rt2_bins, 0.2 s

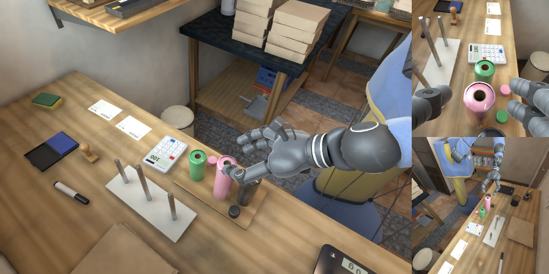R 485 -702 1130, -21 -71 -67, -96 29 -1, 68, tips 0 -46 176, 15 44 178, -15 44 178. Base. Camera 817 -704 1572, -63 -16 -76, -28 96 4

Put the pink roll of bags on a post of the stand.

0 127 125 112 128 128 128 141 128 128 128 128 128 128 128 128 128 128 128 128
